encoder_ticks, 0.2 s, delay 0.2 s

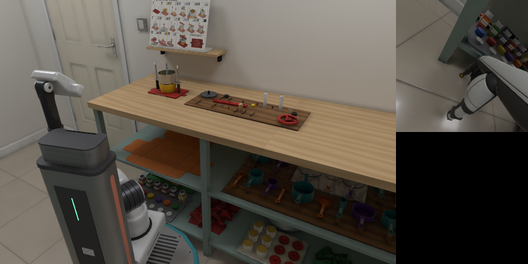R joints -58 77 90 -91 41 148, 437 379 41, -3 1 -100, 92 -40 -3, 90, tips 21 -10 176, 22 142 178, 9 62 105, -14 57 94, -30 56 84. Torso joints 69. Base. Camera -795 -582 1495, 84 25 -48, 27 -96 -3
1385,2928,3073,1011,2518,3727,90,21,-10,176,22,142,178,9,62,105,-14,57,94,-30,56,84,69,0,0,2048

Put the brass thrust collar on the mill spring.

1383,2932,3069,1008,2521,3731,90,21,-10,176,22,142,178,8,62,105,-14,57,94,-30,56,85,69,0,0,2048
